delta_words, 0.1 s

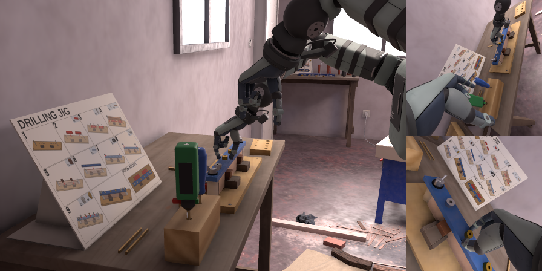R 63 339 1170, -3 100 -3, -100 -3 2, 12, tips 13 22 104, 13 57 106, 5 37 56, -8 35 51. L 105 149 780, 0 100 1, 69 1 -72, 48, tips 13 2 105, 12 -80 106, 5 -36 62, -9 -34 55. Base. Camera 432, 0 23 97, 100 0 0

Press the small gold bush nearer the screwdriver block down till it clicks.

R close 2t500501500i500499499m500498504r500499504 L right 0 close 1t500499500i500501500m500500500r500500500 B500500500
